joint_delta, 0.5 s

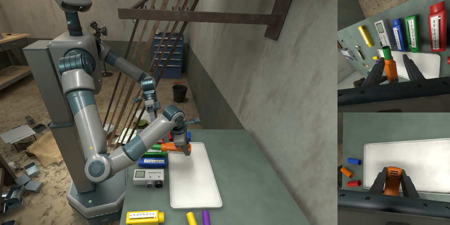R joints 10 47 5 116 -126 98 40, 543 -459 141, 36 12 -92, -32 -92 -24, 39. L joints 55 -8 -78 102 -133 72 -95, 406 -341 179, 6 -64 -76, 28 74 -61, 56. Torso joints 791. Camera 279 -1028 759, 22 81 -54, 97 -24 4

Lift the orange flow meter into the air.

R548481460481500500525490
